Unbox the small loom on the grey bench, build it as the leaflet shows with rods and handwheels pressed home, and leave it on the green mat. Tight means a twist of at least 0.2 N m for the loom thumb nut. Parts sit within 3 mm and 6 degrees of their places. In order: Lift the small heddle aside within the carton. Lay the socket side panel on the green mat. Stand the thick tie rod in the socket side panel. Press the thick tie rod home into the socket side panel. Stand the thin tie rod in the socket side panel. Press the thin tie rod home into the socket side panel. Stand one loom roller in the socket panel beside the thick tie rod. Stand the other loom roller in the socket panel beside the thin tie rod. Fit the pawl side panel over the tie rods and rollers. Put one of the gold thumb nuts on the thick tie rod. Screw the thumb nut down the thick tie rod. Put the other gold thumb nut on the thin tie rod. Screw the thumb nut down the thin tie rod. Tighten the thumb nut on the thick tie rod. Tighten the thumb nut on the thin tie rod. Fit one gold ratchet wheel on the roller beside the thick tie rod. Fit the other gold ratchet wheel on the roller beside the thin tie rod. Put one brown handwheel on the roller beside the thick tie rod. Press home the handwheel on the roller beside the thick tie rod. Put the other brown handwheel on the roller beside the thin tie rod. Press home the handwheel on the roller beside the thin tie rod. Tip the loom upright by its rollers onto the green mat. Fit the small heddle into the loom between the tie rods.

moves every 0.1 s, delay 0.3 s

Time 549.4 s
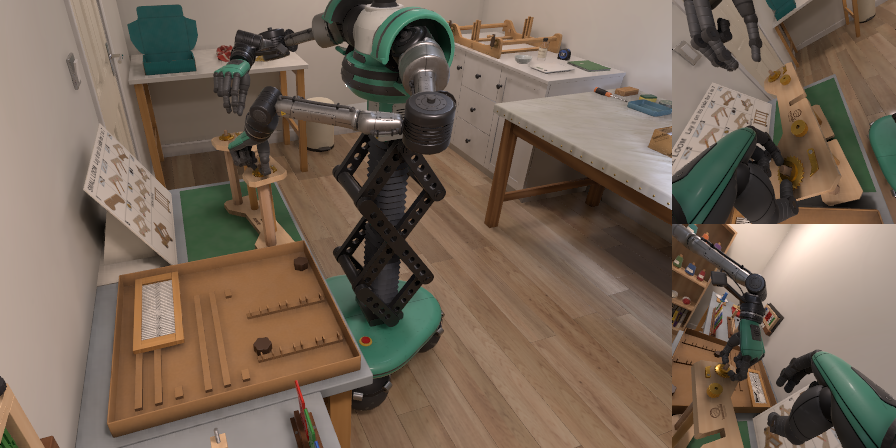C533 R434599543493589455481455413034t515522624i524571625m507571626r490541566l478539560e446587668 L450628507505600499567496426010t517471606i518436608m506455563r490457555l478458550e543580467

hold
hold
hold
hold
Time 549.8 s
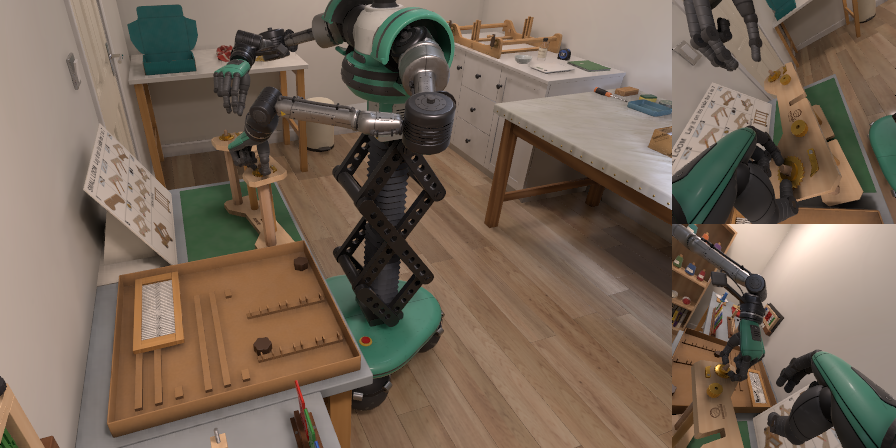C533 R434599543493589455481455413034t515522624i524571625m507571626r490541566l478539560e446587668 L450628507505600499567496426010t517471606i518436608m506455563r490457555l478458550e543581467

Lt500497498i501505498
Lt500499500i500501500
Lt500501500i500499500
Lt500502500i500498500
Lt500503500i500498500
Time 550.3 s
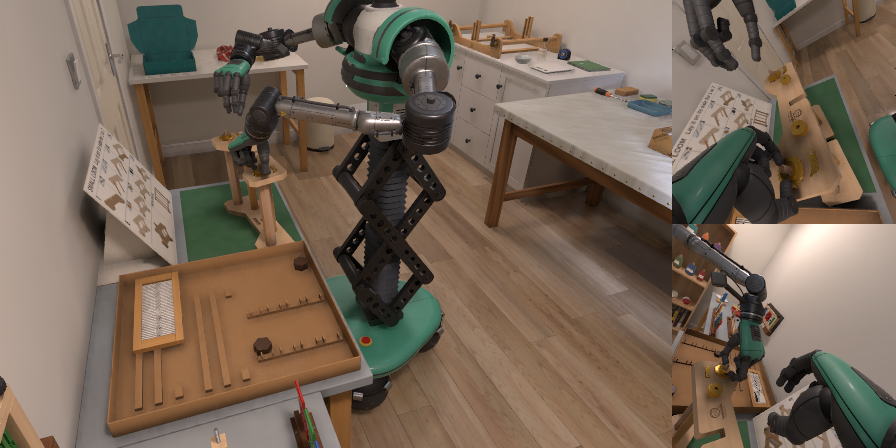C533 R434599543493589455481455413034t515522624i524571625m507571626r490541566l478539560e446587668 L450628507505600499567496426010t517470606i518436608m506455563r490457555l478458550e543581467

Lt499505500i499495500m500501502r500501502l500501501
Lt500507500i499492500m500501505r500502504l500501503
Lm500500506r500503505l501502506
Lm500500506r500501506l500501504
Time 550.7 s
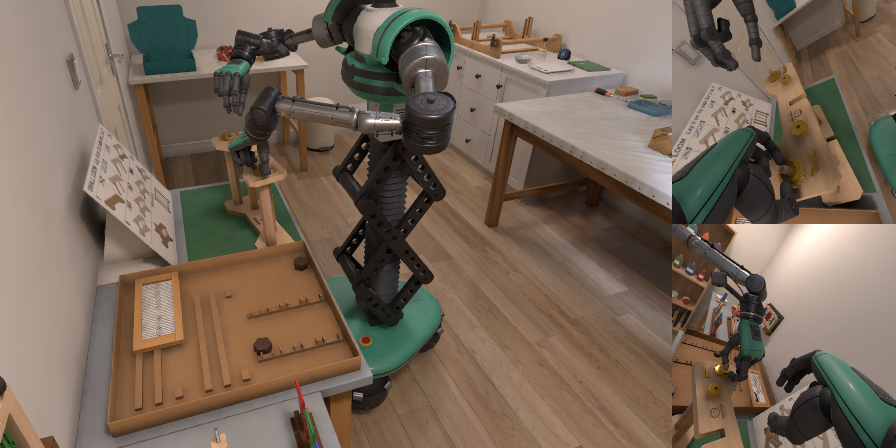C533 R434599543493589455481455413034t515522624i524571625m507571626r490541566l478539560e446587668 L450628507505600499567496426014t517473606i518434608m506455563r490457556l478458550e543581467

Lm500500505
Lm500501504r500499503l500500502
Lr500500502
Lr500500502
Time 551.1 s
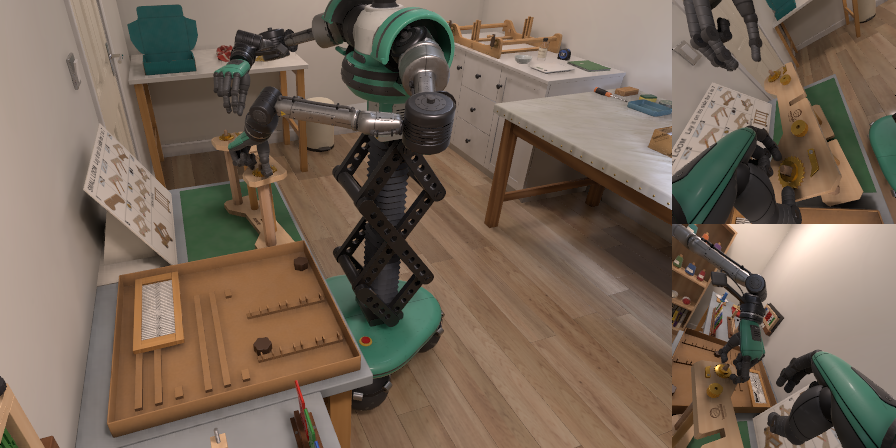C533 R434599543493589455481455413034t515522624i524571625m507571626r490541566l478539560e446587668 L450628507505600499567496426023t517479606i517427608m506456571r490459562l478460556e543581467

Lm500500501l501500502
Lr500501501
L500498500r500501501
L500492500l500501501
L500484500
L501479500
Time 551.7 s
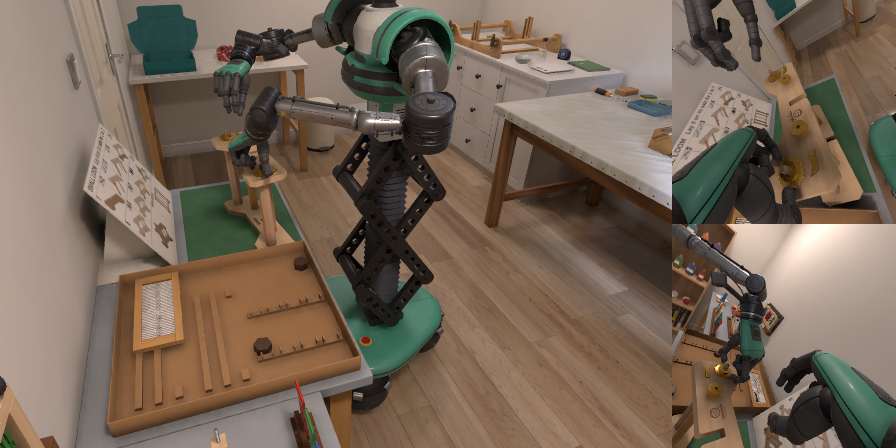C533 R434599543493589455481455413034t515522624i524571625m507571626r490541566l478539560e446587668 L450628507506600499567496426023t517479606i517426608m506457574r490460566l479460559e543581467

L501478500
L500481500
L500486500
L500492500
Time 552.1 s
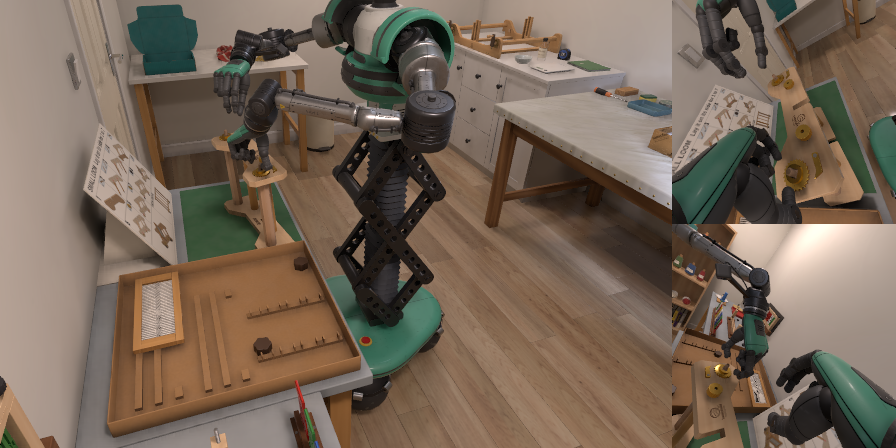C533 R434599543493589455481455413034t515522624i524571625m507571626r490541566l478539560e446587668 L450622507505600499567496426023t517479606i517426608m506457574r490460566l479461560e543579466

hold
L500500500
hold
hold
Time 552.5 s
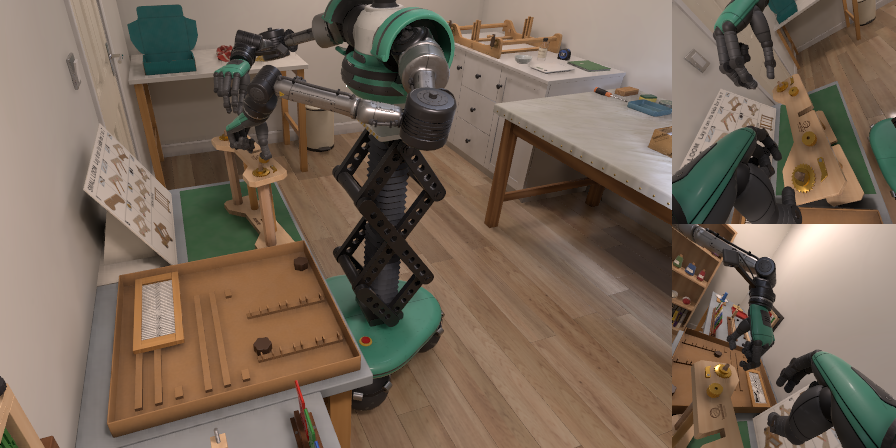C533 R434599543493589455481455413034t515522624i524571625m507571626r490541566l478539560e446587668 L450617507505600499567496426023t517479606i517426608m506457574r490460566l479461560e542578466

hold
Lt500501502i500498503m500500502
Lt501507511i500490512m499498516
Lt501518516i503478516m499486536
Lt499527513i504474511m499455545
Lt500524506i506481504m501442532
Lt499513501i505492500m501455512
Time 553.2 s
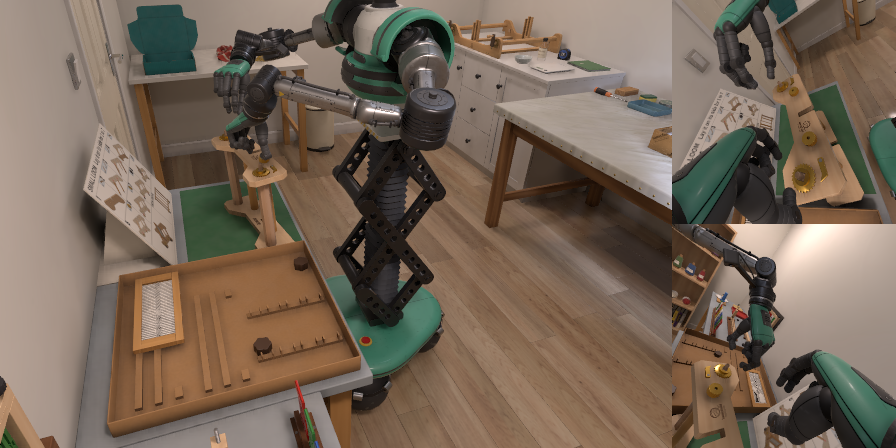C533 R434599543493589455481455413034t515522624i524571625m507571626r490541566l478539560e446587668 L450617507506600499567496426032t517484614i516418618m505456586r490460566l479461560e542578466

Lt498506499m501478500
hold
Lt499498501i500502501m500501500
L504494497499501502500
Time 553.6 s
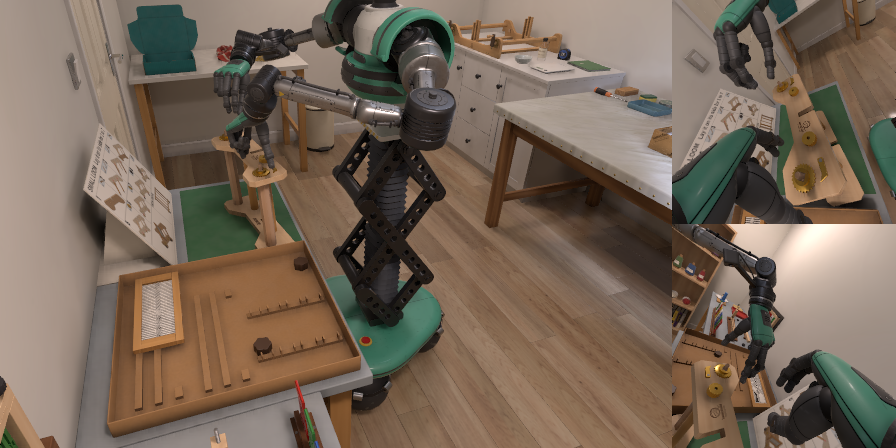C533 R434599543493589455481455413034t515522624i524571625m507571626r490541566l478539560e446587668 L450617507506600499567496426096t517511624i523395624m506398626r490460566l479461560e542578466

L511486492499502503500t500499500i500501500m500502500
L520479484499504505500t500496501i500503500m500503500
L528476479498506508500t500494502i500501500r500500499l500500499
L534485473498507510500t500499501i501496499m500501500r499500500l500499500
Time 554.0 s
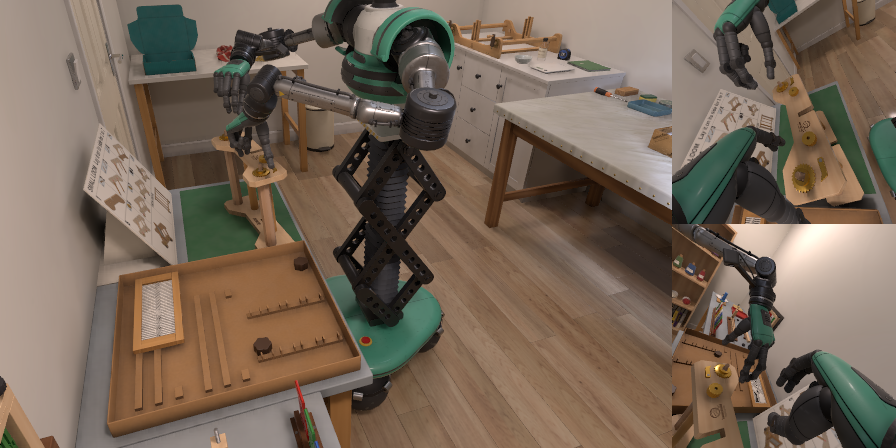C533 R434599543493589455481455413034t515522624i524571625m507571626r490541566l478539560e446587668 L451615506504600498567496426096t515510624i523398625m506397625r490460566l479461560e545577466

L537501471498508510500t500497500i501499499m500505500
L531523476498508510500i500504499
L520541486498508510500t500496500i500507499m500505500l501500500
L511551492498509506500t500492499i500502499m500505500r501500500
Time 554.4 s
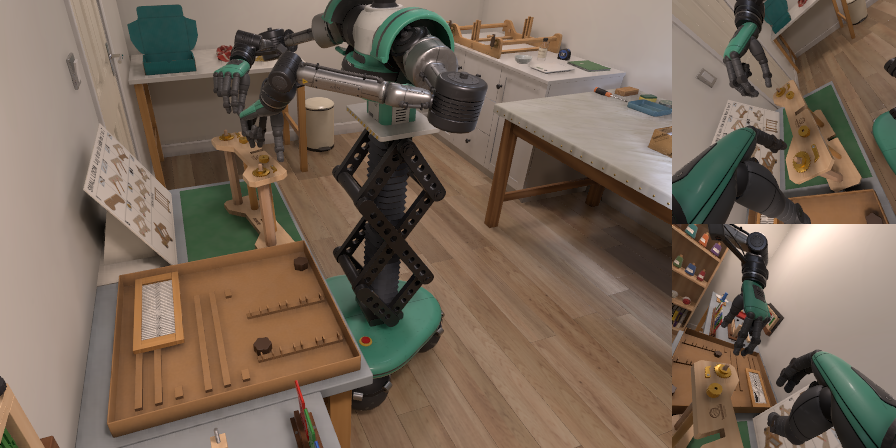C533 R434599543493589455481455413034t515522624i524571625m507571626r490541566l478539560e446587668 L462608497492600496561502420092t515506625i524400626m506399625r490460566l478461559e564564467

L507554493499509501500t500493499i500503500m500505500
L506554493501509496500t500497499i500505500m500505500
L506554493501509492500t499496500m500505500
L506553493501509490500t499495500i500504500m500505500
